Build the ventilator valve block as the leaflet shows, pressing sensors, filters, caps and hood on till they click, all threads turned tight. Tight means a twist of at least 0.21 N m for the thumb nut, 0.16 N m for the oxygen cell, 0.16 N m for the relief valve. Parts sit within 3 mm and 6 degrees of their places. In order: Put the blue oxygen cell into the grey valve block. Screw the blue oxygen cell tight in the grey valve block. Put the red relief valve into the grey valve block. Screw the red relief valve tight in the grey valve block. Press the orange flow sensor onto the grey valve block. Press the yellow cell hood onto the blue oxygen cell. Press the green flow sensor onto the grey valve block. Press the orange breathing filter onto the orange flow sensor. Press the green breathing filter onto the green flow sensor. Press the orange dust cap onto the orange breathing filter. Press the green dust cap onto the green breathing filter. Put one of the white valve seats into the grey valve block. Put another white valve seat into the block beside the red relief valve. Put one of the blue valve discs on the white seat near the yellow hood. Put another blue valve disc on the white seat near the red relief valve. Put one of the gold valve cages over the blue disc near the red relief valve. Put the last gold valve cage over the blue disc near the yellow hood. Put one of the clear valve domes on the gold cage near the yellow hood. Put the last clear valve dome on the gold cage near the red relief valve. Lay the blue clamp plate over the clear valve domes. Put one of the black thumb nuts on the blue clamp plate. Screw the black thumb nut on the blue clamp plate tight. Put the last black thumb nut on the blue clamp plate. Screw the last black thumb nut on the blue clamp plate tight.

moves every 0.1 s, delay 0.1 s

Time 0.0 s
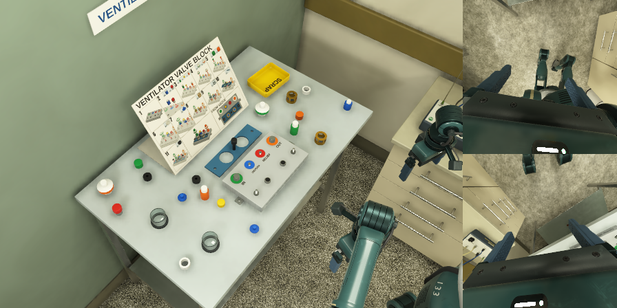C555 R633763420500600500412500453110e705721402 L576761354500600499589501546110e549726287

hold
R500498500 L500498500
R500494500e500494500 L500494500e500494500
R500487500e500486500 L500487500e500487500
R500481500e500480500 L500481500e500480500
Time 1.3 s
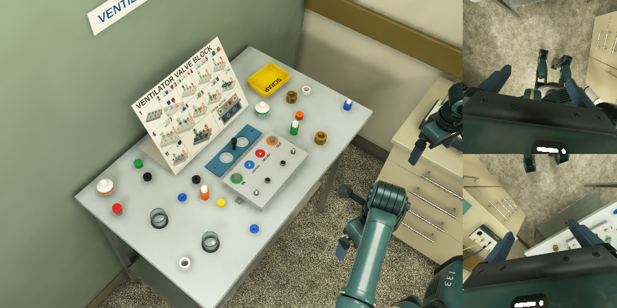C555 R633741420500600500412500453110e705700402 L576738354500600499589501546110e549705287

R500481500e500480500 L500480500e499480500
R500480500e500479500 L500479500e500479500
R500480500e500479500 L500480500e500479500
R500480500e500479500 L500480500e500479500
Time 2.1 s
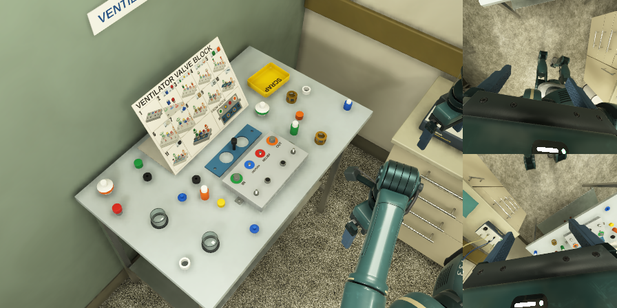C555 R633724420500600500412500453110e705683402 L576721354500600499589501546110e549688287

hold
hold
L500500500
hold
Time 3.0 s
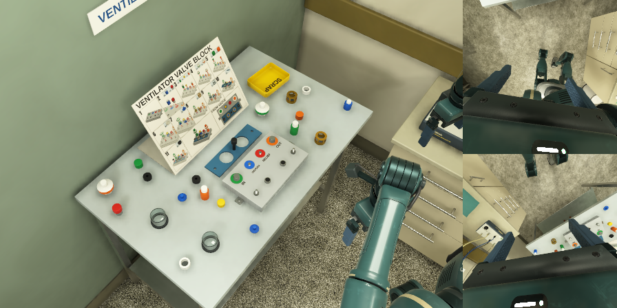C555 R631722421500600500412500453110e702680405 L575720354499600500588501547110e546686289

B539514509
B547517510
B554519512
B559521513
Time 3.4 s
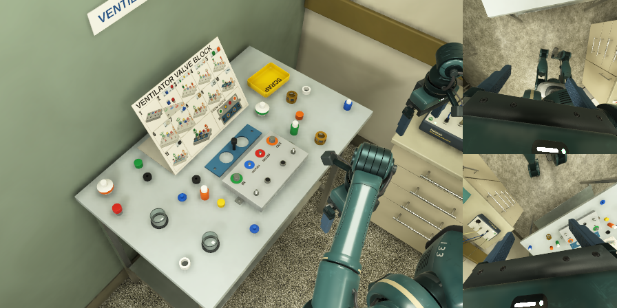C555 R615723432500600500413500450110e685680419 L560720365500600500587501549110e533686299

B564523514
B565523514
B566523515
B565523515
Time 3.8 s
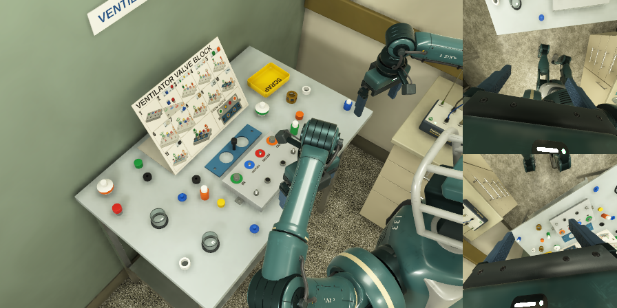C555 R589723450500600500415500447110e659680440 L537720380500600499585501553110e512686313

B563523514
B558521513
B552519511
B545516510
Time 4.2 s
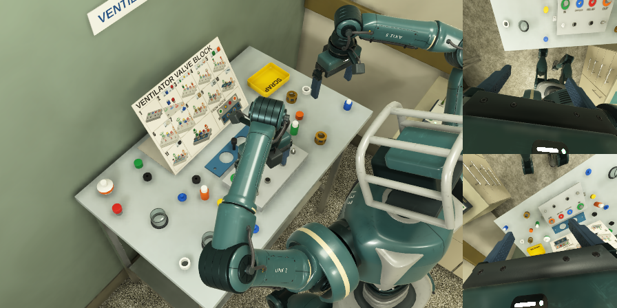C555 R563723465501600500417500444110e635680457 L514720393500600499583500556110e493686325

B537513508
B528509506
B518506504
B508503502
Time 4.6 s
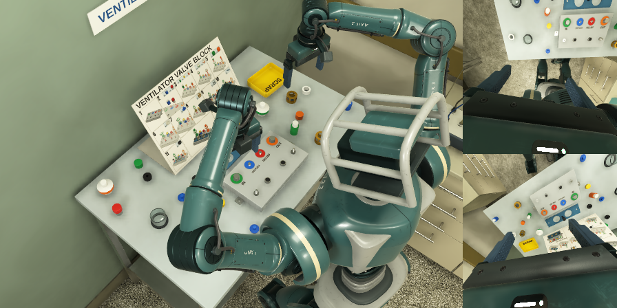C555 R549723474501600499419500442110e623680466 L501720401500600499582500558110e483686331

hold
hold
hold
hold
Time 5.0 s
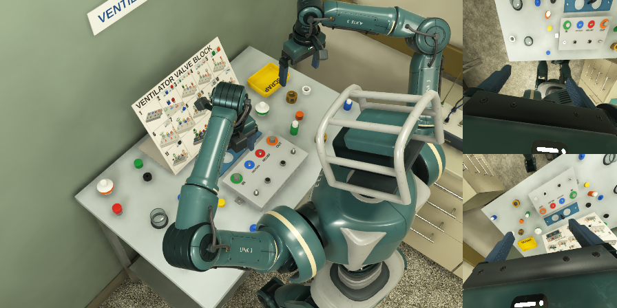C555 R548723474500600500419500442110e622680466 L501720401500600499582501558110e483686331

hold
hold
hold
hold
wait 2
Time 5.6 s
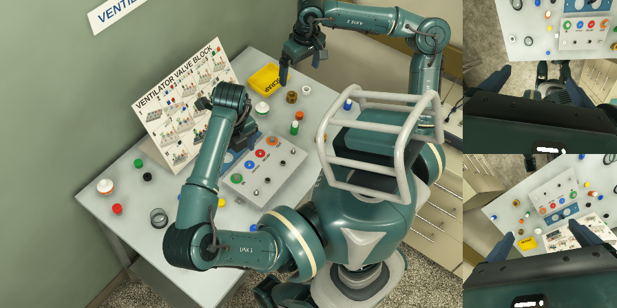C555 R548723474500600500419500442110e622680466 L501720401500600499582501558110e483686331

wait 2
R500490502500498500460
R502480504500496500460
R509477502501492501460
R517480499502487501460
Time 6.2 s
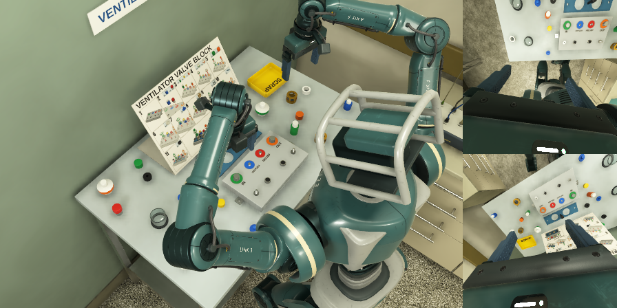C555 R549717475500600500422500437089e622680466 L501720401500600499582501558110e483686331

R525486495502483502461
R529493492501482502500e530503501
R533499491501481501500e535505502
R535503491502481501500e536510505
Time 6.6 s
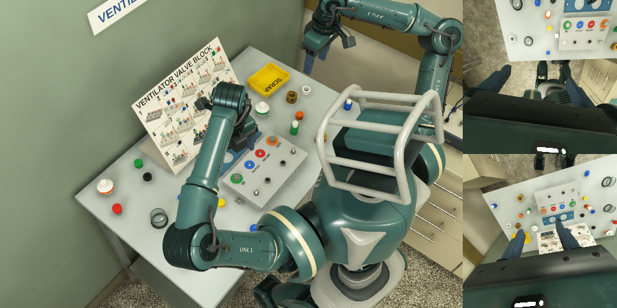C555 R561713472497600502441500419053e634681466 L501720401500600499582500558110e483686331

R537508491501480502500e537520513
R539513493501481502500e538527516
R542520497500482501500e540530514
R543527501500484500500e539536514
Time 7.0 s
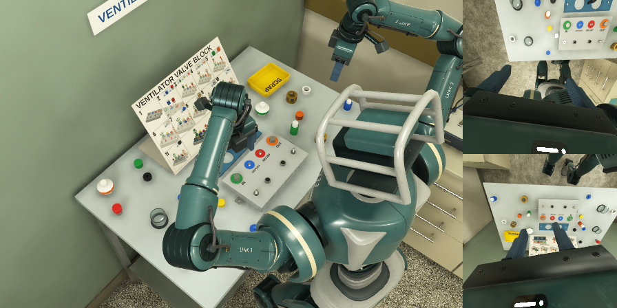C555 R577718469493600502465500406050e651691472 L501720401500600499582500558110e483686331

R540534508500489499500e535542515
R534539517500495498500
R526542525499502498500
R521543530499507497500
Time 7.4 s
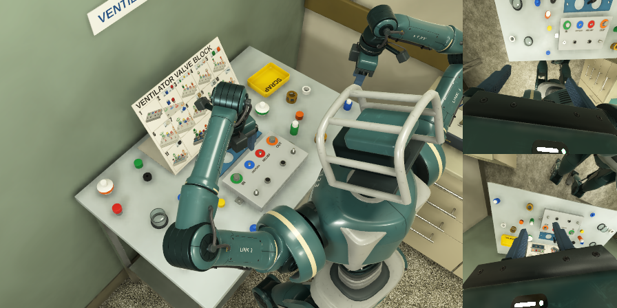C555 R593736477495600501473500404050e664708477 L501720401500600499582500558110e483686331

R517542534499511497500
R513540536499513497500e512523502
R511539539499515498500e509519501
R510537540500517498500
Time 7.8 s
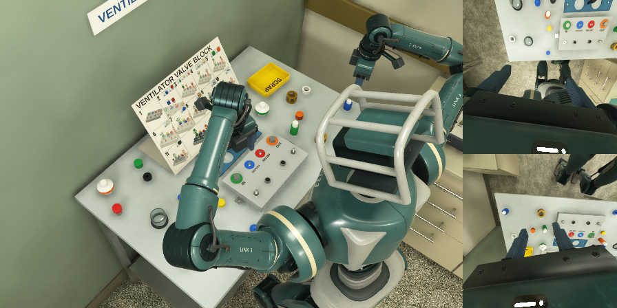C555 R598751490498600500458499409050e670719478 L501720401500600499582500558110e483686331

R510536542500518498500
R510536543499519498500
R511534544499519499500
R511533545500520500500
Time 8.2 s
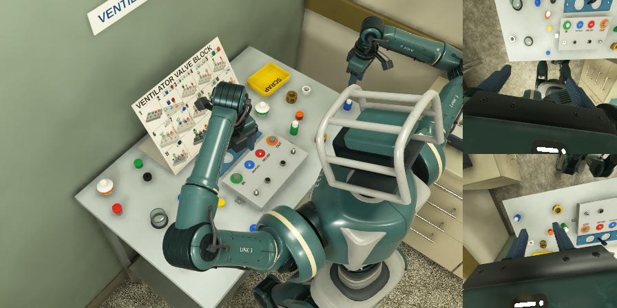C555 R602766508501600499435499424050e670725480 L501720401500600499582501558110e483686331

R511534544501520500500
R512535542501520500500
R512538540501519500500
R512540536501518500500
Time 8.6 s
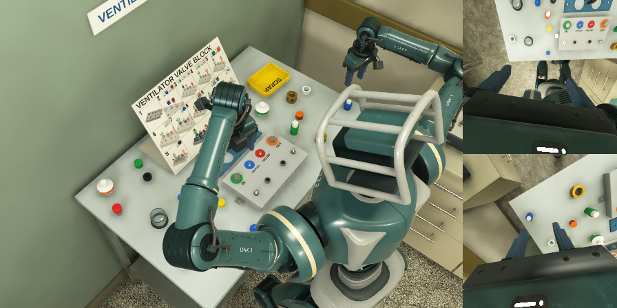C555 R608783527501600499415500448050e669729482 L501720401500600499582501558110e483686331

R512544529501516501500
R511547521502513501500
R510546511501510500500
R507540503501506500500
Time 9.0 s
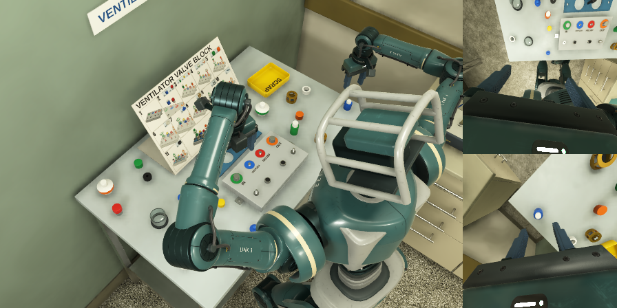C555 R613800534501600499407500462050e667733484 L501720401500600499582501558110e483686331

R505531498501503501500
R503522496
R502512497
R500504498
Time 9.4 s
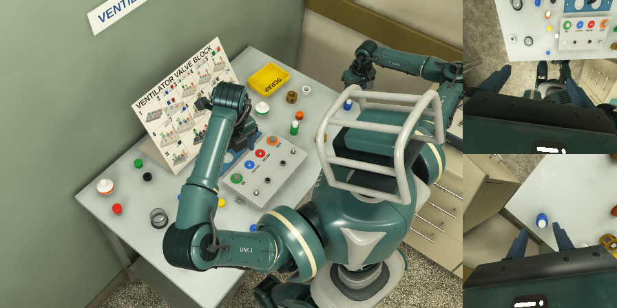C555 R614810533500600500406500465050e668736483 L501720401500600499582501558110e483686331

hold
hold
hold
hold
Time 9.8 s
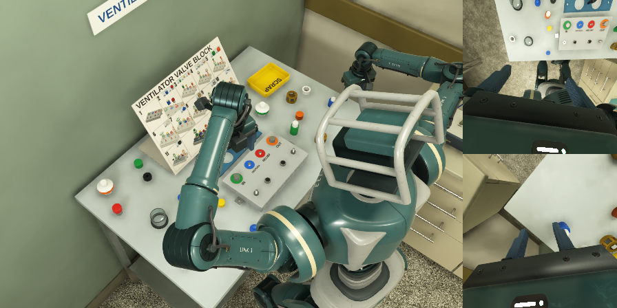C555 R614810533500600500406500465050e669736483 L501720401500600499582501558110e483686331

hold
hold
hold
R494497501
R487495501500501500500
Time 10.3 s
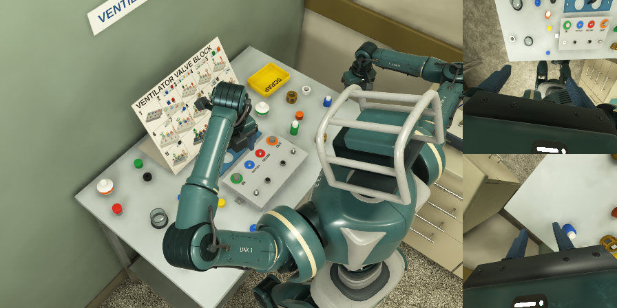C555 R614810533500600500406500465050e668736484 L501720401500600499582501558110e483686331

R479498502
R475502504501501500500
R473500506
R474498506500500500500
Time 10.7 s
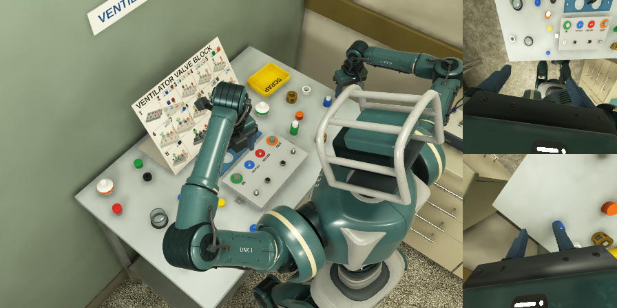C555 R603809535500600501406500466050e661734488 L501720401500600499582501558110e483686331

R481500507499499500500
R488505507
R495505504
R498502501
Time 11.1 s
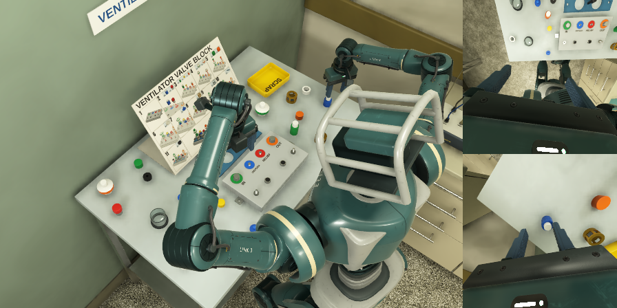C555 R598810537500600500406500465050e654734491 L501720401500600499582501558110e483686331

hold
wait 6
R496497499
R491495499
R489498501
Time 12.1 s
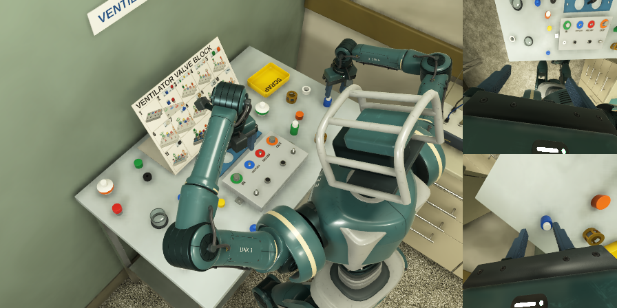C555 R596809537500600500406500465050e654734491 L501720401500600499582501558110e483686331

R491503504500500499500
R495504504
hold
hold
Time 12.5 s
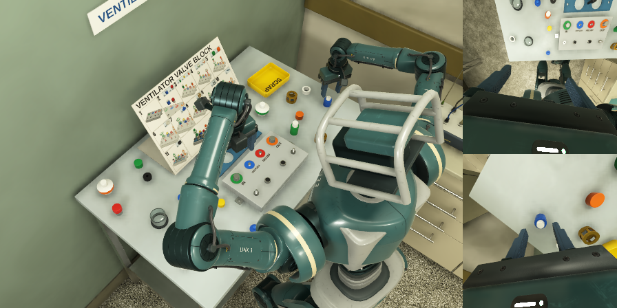C555 R594810538501600500406501465050e650734493 L501720401500600499582501558110e483686331

R500500499
hold
hold
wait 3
R500509501
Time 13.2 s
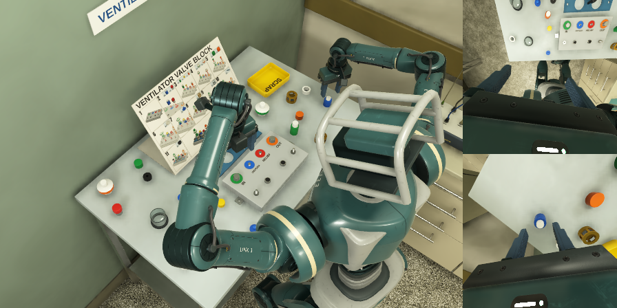C555 R594810538501600500406501465050e651734493 L501720401500600499582501558110e483686331

R500517501500500501500
R500524500
R500525500
R500523500
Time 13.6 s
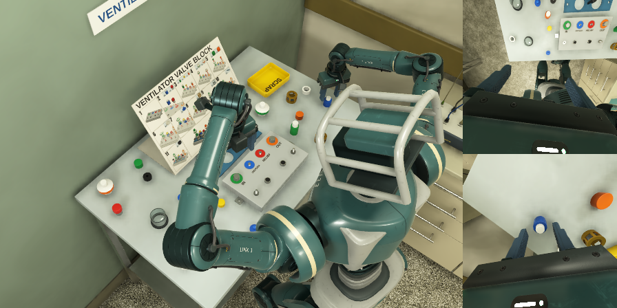C555 R594820538500600500406500465050e649737493 L501720401500600499582501558110e483686331

R500517500
R500509500
hold
hold
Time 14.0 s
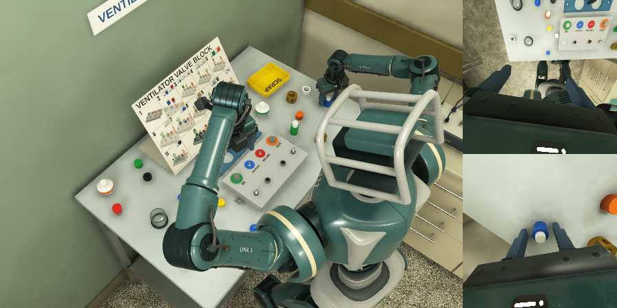C555 R594823538500600500406500465050e648739494 L501720401500600499582501558110e483686331

R500500500500500500467
hold
hold
hold
hold
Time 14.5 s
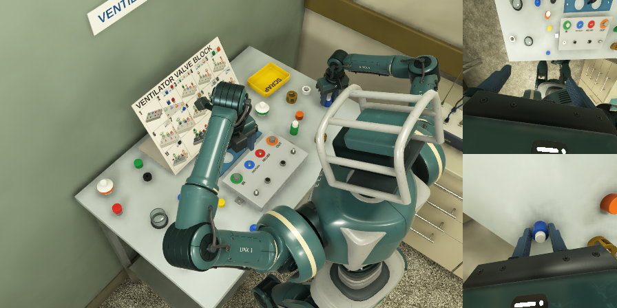C555 R594823538500600500406500465028e648739494 L501720401500600499582501558110e483686331

hold
hold
hold
R498490499500499500500
R496480495500497500500
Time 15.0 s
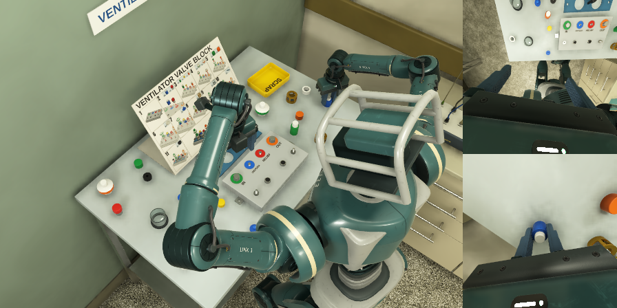C555 R594822538500600500407500465027e648739494 L501720401500600499582501558110e483686331

R490475485500493500500
R484477474499490499500
R477478464498486499500
R473479458498483499500
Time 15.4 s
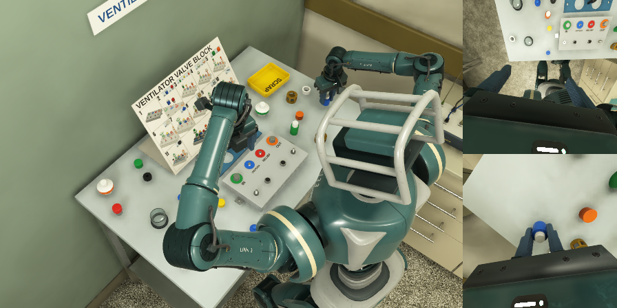C555 R588812528501600499412500452027e650735493 L501720401500600499582501558110e483686331

R471481455498482499500e492487501
R471483456498483499500
R469486456499483499500
R467488456499483499500
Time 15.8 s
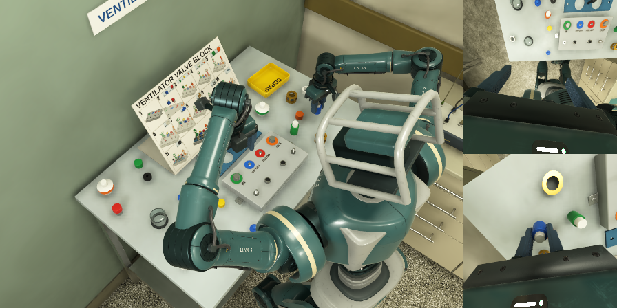C555 R574805507503600498429500429027e645730494 L501720401500600499582501558110e483686331

R464490457499483499500
R463492459499483499500e464491505
R461495461500484500500e459490503
R459496462500485501500
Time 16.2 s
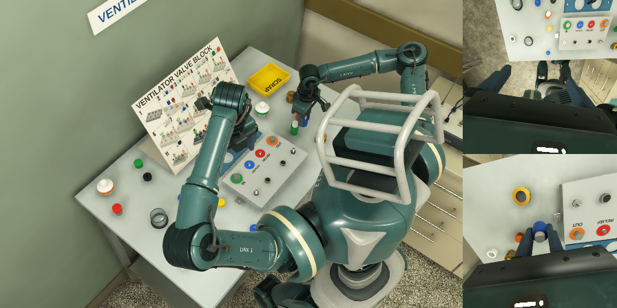C555 R560802492505600498446501416027e631726496 L501720401500600499582501558110e483686331

R456498463500486501500
R455500465500487501500
R454501467500487501500
R454502468500488502500e452500491
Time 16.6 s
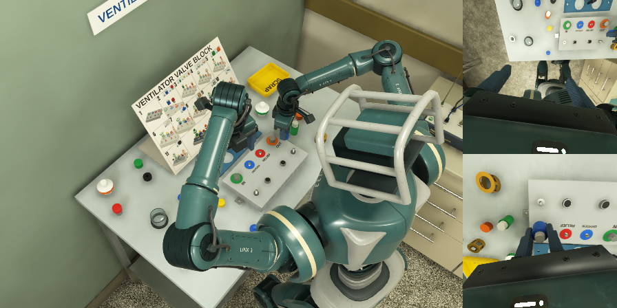C555 R542802477504600499464501407027e610726495 L501720401500600499582501558110e483686331

R454503469500488502500
R455505471500489502500
R460508474500490502500
R467511479501492502500
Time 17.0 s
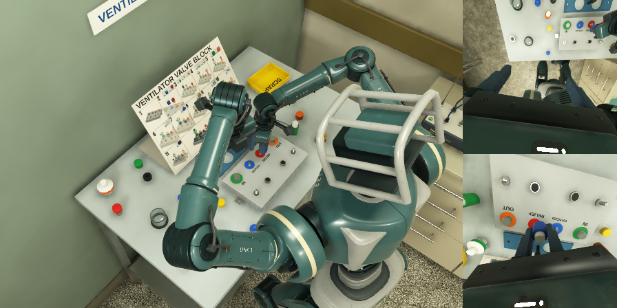C555 R523804465502600499479500402027e591728489 L501720401500600499582501558110e483686331

R477514486501495502500
R486514491500497501500
R494509497
hold
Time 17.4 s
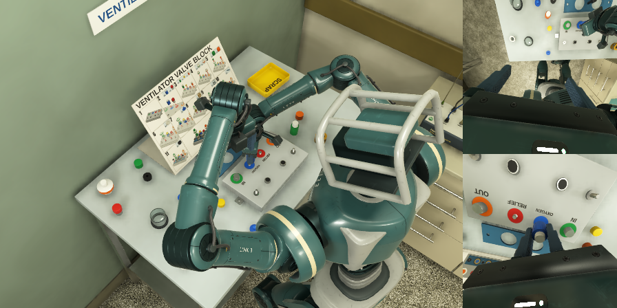C555 R516809461500600500484500401027e584732486 L501720401500600499582501558110e483686331

hold
hold
R500500500
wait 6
R500501500
R499503500500500501500
R498505500
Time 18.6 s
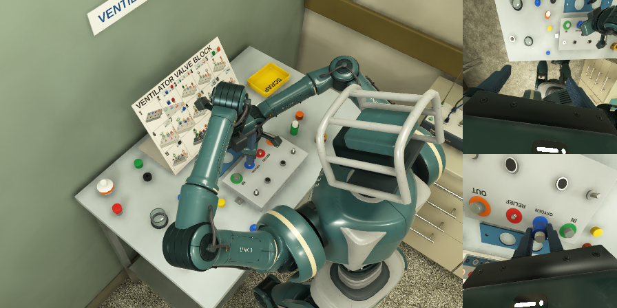C555 R516810461500600500484500401027e584733486 L501720401500600499582501558110e483686331

R499505500
R499505500
R500505500
R500506500
